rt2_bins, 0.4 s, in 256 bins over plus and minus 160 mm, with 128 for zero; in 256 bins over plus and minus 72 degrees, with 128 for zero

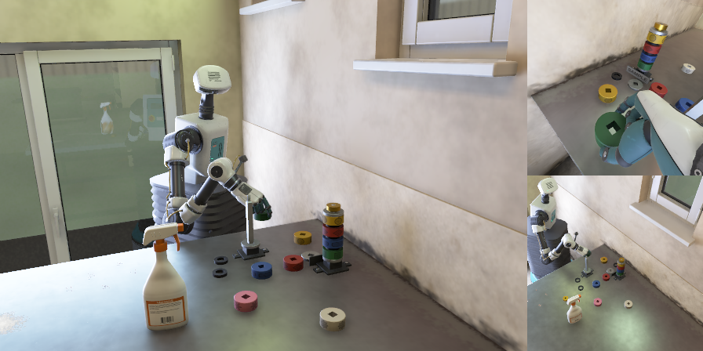R 504 -217 93, 7 45 -89, 99 -13 1, 38, tips 15 11 124, 15 83 125, 6 45 63, -10 41 57, -22 41 51. Base. Camera 1416 -1449 665, -57 78 -27, 81 58 -3

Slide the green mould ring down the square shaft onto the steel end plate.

0 142 99 192 126 128 134 196 128 128 128 128 128 128 128 128 128 127 129 127 128 129 127 128 128 128
